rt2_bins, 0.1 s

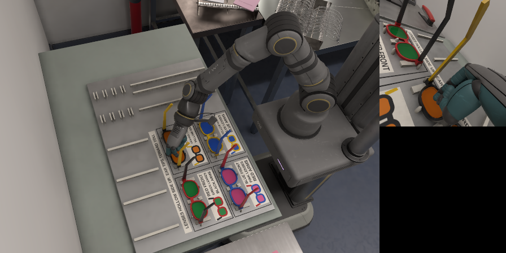R 481 -27 33, 2 21 -98, 86 50 12, 0, tips 18 37 68, 15 36 103, 5 37 62. Base. Camera 715 460 1088, -25 -46 -85, -93 35 9

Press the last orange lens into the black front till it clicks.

0 128 128 132 128 128 128 255 128 128 128 128 129 129 128 128 128 128 128 128
